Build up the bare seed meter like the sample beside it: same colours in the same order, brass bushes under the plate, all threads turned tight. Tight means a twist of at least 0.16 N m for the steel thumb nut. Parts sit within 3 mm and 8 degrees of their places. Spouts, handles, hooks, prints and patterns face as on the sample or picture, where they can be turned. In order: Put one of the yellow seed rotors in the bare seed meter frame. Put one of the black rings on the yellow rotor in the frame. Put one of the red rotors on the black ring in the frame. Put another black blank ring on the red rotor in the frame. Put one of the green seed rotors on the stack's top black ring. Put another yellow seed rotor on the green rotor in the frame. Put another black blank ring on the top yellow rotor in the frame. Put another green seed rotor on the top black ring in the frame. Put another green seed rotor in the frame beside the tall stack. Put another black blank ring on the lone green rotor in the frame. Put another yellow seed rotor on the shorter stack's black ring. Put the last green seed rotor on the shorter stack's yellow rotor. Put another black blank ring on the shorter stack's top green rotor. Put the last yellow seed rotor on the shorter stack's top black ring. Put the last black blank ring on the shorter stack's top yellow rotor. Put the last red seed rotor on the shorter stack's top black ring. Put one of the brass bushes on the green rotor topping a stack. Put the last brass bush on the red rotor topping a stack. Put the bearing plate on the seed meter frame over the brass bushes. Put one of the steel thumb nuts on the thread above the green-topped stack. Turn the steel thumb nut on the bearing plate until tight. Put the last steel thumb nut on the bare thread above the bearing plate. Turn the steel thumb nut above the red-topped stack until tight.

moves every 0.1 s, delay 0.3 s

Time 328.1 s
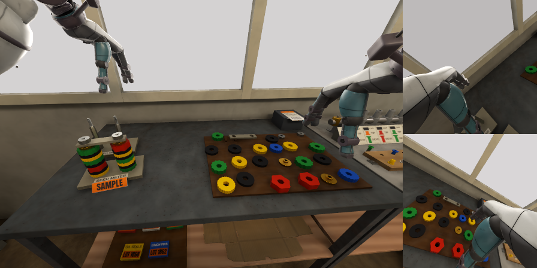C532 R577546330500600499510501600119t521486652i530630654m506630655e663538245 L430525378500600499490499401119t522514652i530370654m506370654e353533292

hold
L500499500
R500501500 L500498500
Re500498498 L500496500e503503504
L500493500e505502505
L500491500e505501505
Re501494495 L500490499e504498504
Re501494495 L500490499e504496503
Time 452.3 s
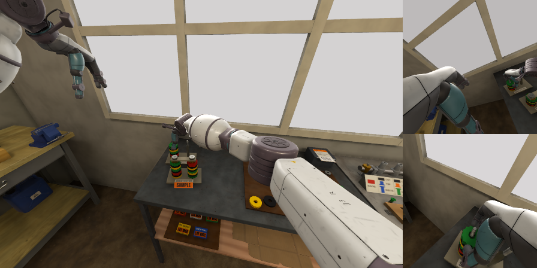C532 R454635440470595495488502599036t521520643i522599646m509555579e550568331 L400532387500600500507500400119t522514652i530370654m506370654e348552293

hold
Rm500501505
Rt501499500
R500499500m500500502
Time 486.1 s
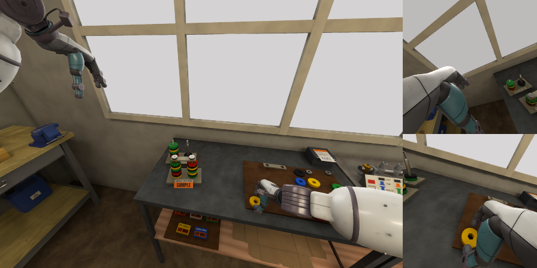C532 R564656357472595509532500595034t523521639i524596640m508554593e659567260 L400532387500600500507500400119t522514652i530370654m506370654e348552293

hold
hold
Rt501502496i501498497
Rt501505495i501495495
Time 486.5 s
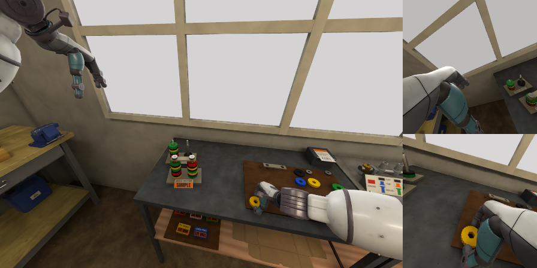C532 R565660358472595509532500595034t523521639i524596640m508554593e658570261 L400532387500600500507500400119t522514652i530370654m506370654e348552293

Rt501505495
Rt500502501i500498501
Rt499501502i499498502m500500498
R500500501t499502500i500497500m500500496
hold
Rm500500497
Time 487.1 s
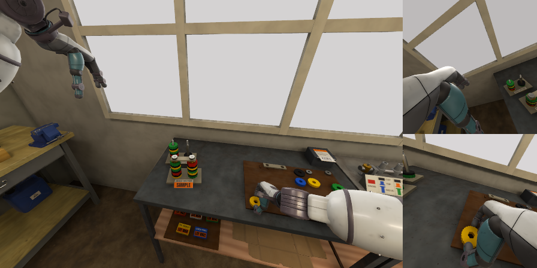C532 R565660358472595510532500595029t524524634i524593636m508554593e658570261 L400532387500600500507500400119t522514652i530370654m506370654e348552293

R500500500m500500498
Rt501504499m500500498
Rt501505499i501497499m500500498
Ri501496499m500500498
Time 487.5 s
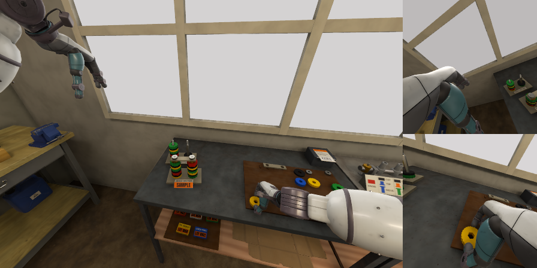C532 R565660358472595510532500595029t524523635i524592637m508554589e658570261 L400532387500600500507500400119t522514652i530370654m506370654e348552293

Rt500506499m500500498
Ri500494499m500500498
R500497500t500507498i500494498m500500498e500495502
R500491500i501493498m500500498
R497480503
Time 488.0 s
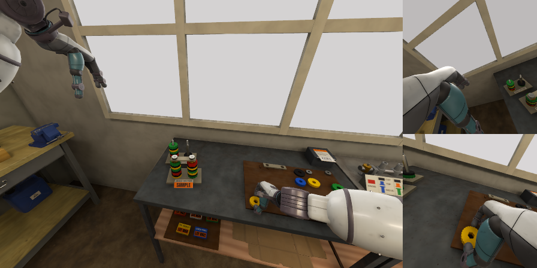C532 R565660358472595510532500595029t524524635i525592637m508554586e658570261 L400532387500600500507500400119t522514652i530370654m506370654e348552293

R493470506499499500500t500508498i501492497m500501498
R487462514500498499500
R480459522500496499500t501510498i501491497m500501498e493483521
R473461529500494500500e487483530
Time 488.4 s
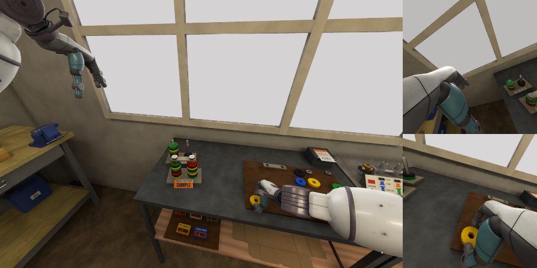C532 R564656359472595510532500595029t524524635i524592637m508555584e659567261 L400532387500600500507500400119t522514652i530370654m506370654e348552293

R468464535499493500500t501511498i502489497m501500498e482485536
R466471536499493500500e478489539
R464474539500494500500e475490540
R464477539501494500500t501511497m500500498e473491540
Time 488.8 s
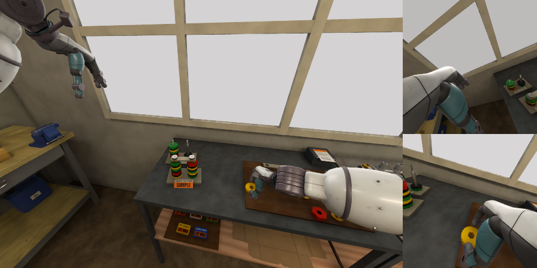C532 R557641367472596508527499596029t524524635i524592637m508556582e656562269 L400532387500600500507500400119t522514652i530370654m506370654e348552293

R463478540501494500500e471491539
R463479540500494500500e469492538
R463479540500494500500e467491536
R463480540501494500500e466491535
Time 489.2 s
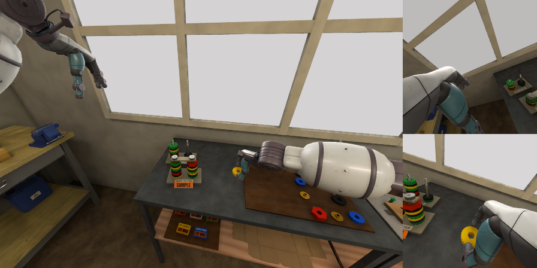C532 R543630382471596505518500598029t524524636i525592637m509556580e646557285 L400532387500600500507500400119t522514652i530370654m506370654e348552293

R463483540501494500500e464492533
R462485541501494500500e461494533
R462486542501494500500e459495532
R461493542500494500500e456499531
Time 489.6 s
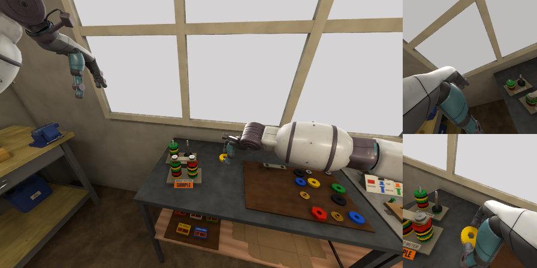C532 R528622398471596502509501600029t524524636i525592637m509556579e633554300 L400532387500600500507500400119t522514652i530370654m506370654e348552293

R461496543501494501500e454501529
R461498543501494500500
R461503542501494500500
R462508540501494500500
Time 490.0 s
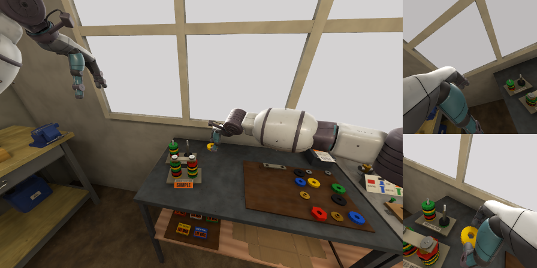C532 R512617415471596499500501600029t524524636i525592637m509556579e616551314 L400532387500600500507500400119t522514652i530370654m506370654e348552293

R466510538501495500500
R474511530501496500500e457509514
R483509520e470506508
R492506511502499500500e485504504
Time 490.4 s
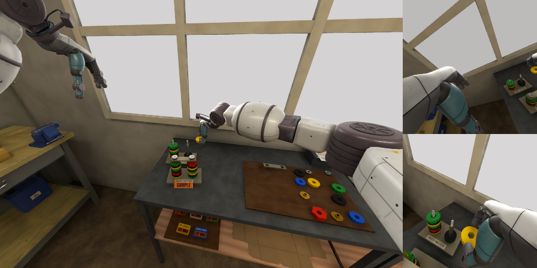C532 R497617432471596496491501600029t524524636i525592637m509556579e595554324 L400532387500600500507500400119t522514652i530370654m506370654e348552293

R497502505e494502501
hold
R500500501
hold
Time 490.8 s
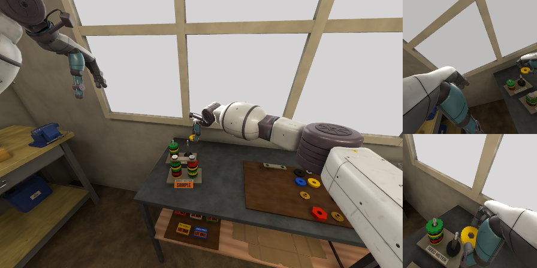C532 R488620441471596495487501599029t524524636i525592637m509556579e581556328 L400532387500600500507500400119t522514652i530370654m506370654e348552293

hold
hold
hold
hold
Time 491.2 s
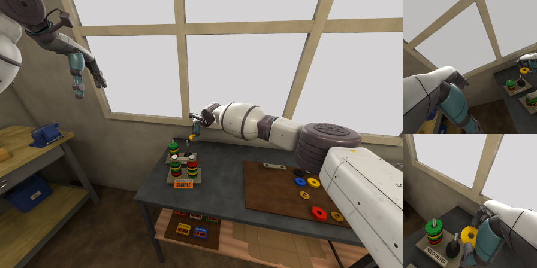C532 R488621442471596496487500599029t524524636i525592637m509556579e580557329 L400532387500600500507500400119t522514652i530370654m506370654e348552293

R491501498499500501500
R482501497499500502500i501491497
R475502496499500502500t501510497
R477503497
R484507497500500501500t500510497i501491498
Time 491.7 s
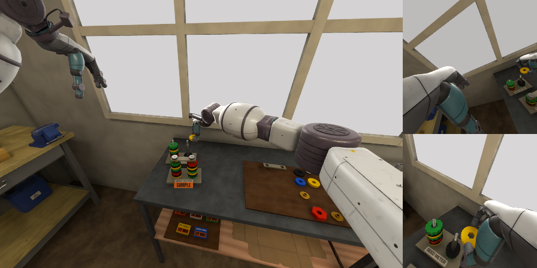C532 R487621441471596496487500599029t524524636i525592637m509556579e580557329 L400532387500600500507500400119t522514652i530370654m506370654e348552293

R493511498
R500518500e497507500
R500522500e496509500
R500523500e496510499
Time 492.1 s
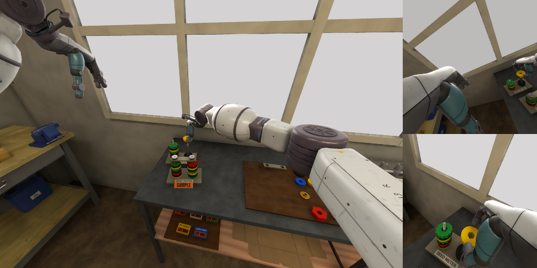C532 R478622440469595495487501599029t525524635i525592637m509556579e575559330 L400532387500600500507500400119t522514652i530370654m506370654e348552293

R499520500e497510499
R499516501
R500517500
R501522500
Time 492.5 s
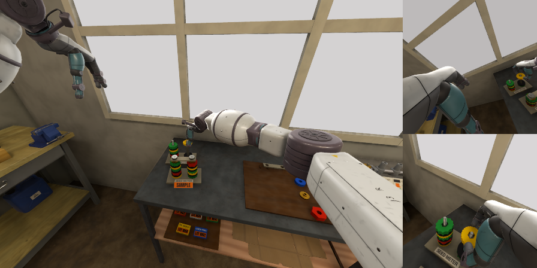C532 R478631440468595495487501599029t524524635i525592637m509556579e573562329 L400532387500600500507500400119t522514652i530370654m506370654e348552293

R501527500
R500532500
R500530500
R500526500e493511499
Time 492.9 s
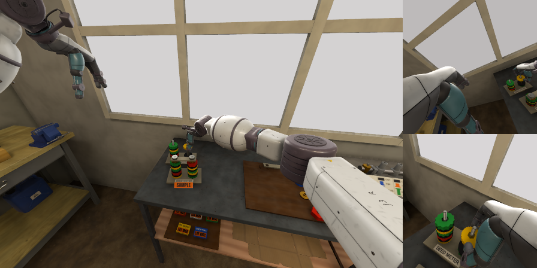C532 R478636440468595495487501599029t524524635i524592637m509556579e572566329 L400532387500600500507500400119t522514652i530370654m506370654e348552293

R500519500
R500510500
R500504500
hold
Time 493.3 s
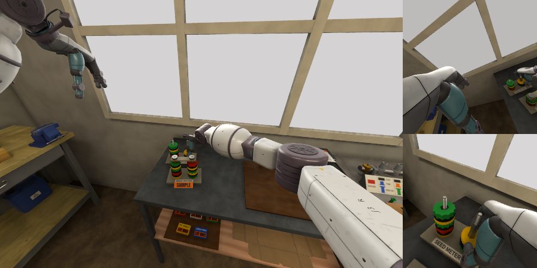C532 R478650440468595495487501599029t524525635i524593637m509556579e569573328 L400532387500600500507500400119t522514652i530370654m506370654e348552293

hold
Rt501507498i501493498
Rt500502499i500498499
Rt500500501i500500501
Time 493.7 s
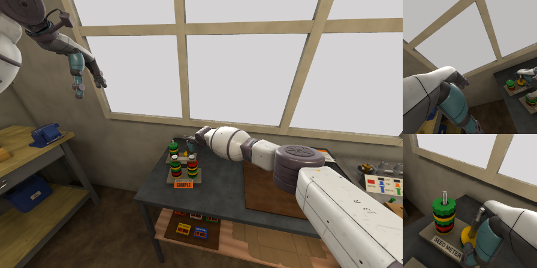C532 R478652440468595495487500599029t524524635i525592637m509556579e568574328 L400532387500600500507500400119t522514652i530370654m506370654e348552293

Rt499499502i499501502
Rt498499503i499502503
Rt499498503i499502503
Rt499497506i499503506
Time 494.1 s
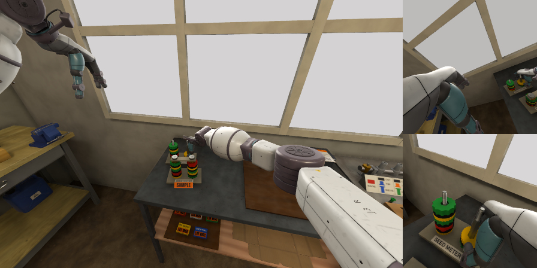C532 R478652440468595496487500599029t524524635i525592637m509556579e568574328 L400532387500600500507500400119t522514652i530370654m506370654e348552293

Rt501495508i499504508
Rt500496507i499504508
Rt497498504i499501503m500499503
Rt498500500i500500499m500499508
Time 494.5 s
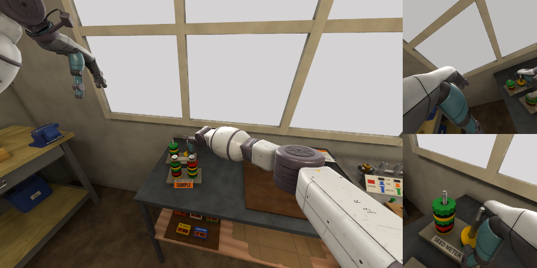C532 R478652440468595495487501599035t523521641i523596643m509556579e568574328 L400532387500600500507500400119t522514652i530370654m506370654e348552293

Rt500500499m500499511
Rt501499499m500499509
Rm499500506
Rm499500503
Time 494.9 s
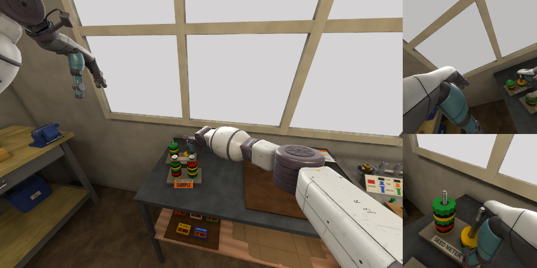C532 R478652440468595495487501599038t521518646i522598647m509554584e568574328 L400532387500600500507500400119t522514652i530370654m506370654e348552293

Rm500501502
R501495500
R502487500
R511481501
